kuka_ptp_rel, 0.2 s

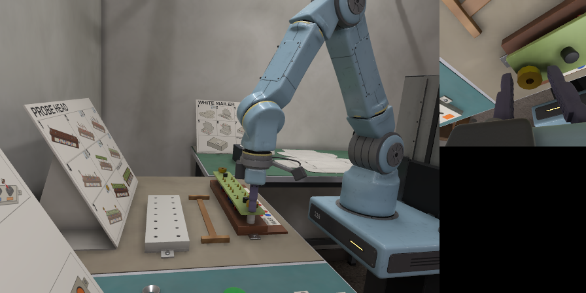R joints -14 27 4 122 -12 36 30, 460 127 71, 0 1 -100, -33 -94 -1, 40. Torso joints 448. Base. Camera 680 713 306, -22 -96 -17, -97 22 7

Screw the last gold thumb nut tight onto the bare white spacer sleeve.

PTP_REL {A1 4.60, A2 -0.49, A3 6.29, A4 1.45, A5 -5.45, A6 -0.19, A7 -18.26}
